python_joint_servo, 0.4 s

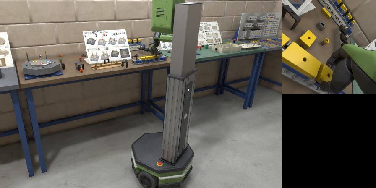R joints -20 40 118 -80 49, 346 -407 918, -17 -21 -96, 83 -56 -2, 34, tips 15 20 124, 24 68 125, 6 70 125, -10 43 56. Torso joints 838. Base. Camera -700 1451 1472, 49 -77 -41, -83 -55 3
arm.servo_j([-0.355, 0.698, 2.062, -1.401, 0.856])
arm.gripper.move(0.034)
arm.move_thumb(0.015, 0.020, 0.124)
arm.move_index(0.024, 0.068, 0.125)
arm.move_middle(0.006, 0.070, 0.125)
arm.move_ring(-0.010, 0.043, 0.056)
torso.move(0.838)
base.move(0.000, 0.000, 0.000)

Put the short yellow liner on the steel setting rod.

arm.servo_j([-0.316, 0.671, 2.030, -1.435, 0.795])
arm.gripper.move(0.020)
arm.move_thumb(0.016, 0.046, 0.117)
arm.move_index(0.023, 0.057, 0.122)
arm.move_middle(0.006, 0.056, 0.120)
